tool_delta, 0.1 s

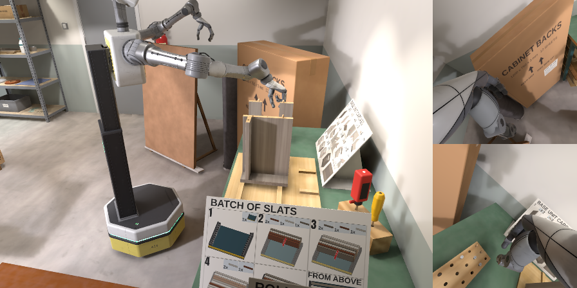R 305 567 1550, -1 100 0, 100 1 -4, 6, tips 16 34 134, 17 67 135, 7 47 81, -11 43 71. L -97 322 2310, -16 98 -7, -96 -17 -24, 67, tips 12 -9 134, 25 -93 135, 7 -93 136, -12 -93 132. Base. Camera 1509, -1 45 89, 100 3 0

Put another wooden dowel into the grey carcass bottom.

R510520547499500492501t500499501i499501500m500500499r500500500 L500500500500500500500t500501500i501501500m500500500r500500500 B500500500
